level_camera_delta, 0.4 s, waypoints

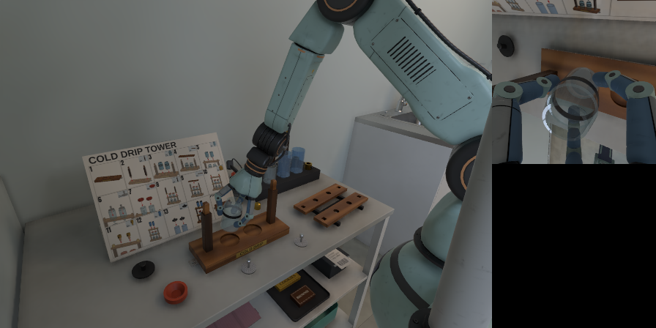R -34 460 639, -41 91 -6, 89 42 17, 51, tips 0 -29 145, 30 17 146, -31 18 146. Base. Camera 568, 1 42 91, 100 -3 0

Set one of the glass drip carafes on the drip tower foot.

R498516484499495499485t500503499i480496494m520496494
